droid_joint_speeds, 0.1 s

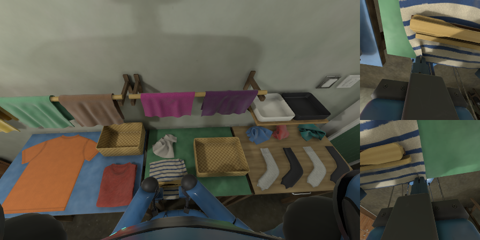R joints -40 -16 103 4 -92 40, 246 -54 795, -10 0 -99, 0 -100 0, 2. L joints -27 -22 108 2 -91 26, 245 122 794, -10 0 -100, -1 -100 0, 2. Torso joints 765. Base. Head -3 52. Camera 105 -4 1684, 62 -3 -78, -5 -100 0

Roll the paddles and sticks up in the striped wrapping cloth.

[0.08, 0.04, 0.06, 0.05, -0.15, 0.01, 0.97, 0.17, 0.09, 0.02, 0.12, -0.23, -0.16, 1.00, 0.001, 0.000, 0.000, 0.00, 0.00, 0.00]
